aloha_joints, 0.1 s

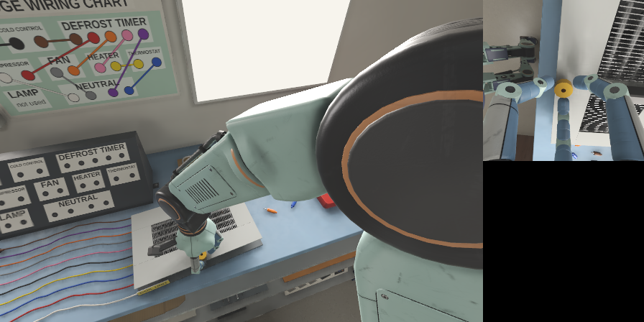R joints -33 10 122 -9 40 58, 311 211 74, 1 0 -100, 95 -33 0, 31, tips 0 -23 147, 20 12 147, -20 12 147. Torso joints 210. Base. Camera 54 185 633, 69 -22 -69, -30 -95 0
[-0.577, 0.173, 2.123, -0.152, 0.695, 1.019, 0.21, 0.000, -0.023, 0.147, 0.020, 0.012, 0.147, -0.020, 0.012, 0.147, 0.210, 0.000, 0.000, 0.000]

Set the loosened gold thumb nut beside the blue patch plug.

[-0.578, 0.173, 2.122, -0.154, 0.695, 1.410, 0.22, 0.000, -0.023, 0.147, 0.020, 0.012, 0.147, -0.019, 0.012, 0.147, 0.210, 0.000, 0.000, 0.000]
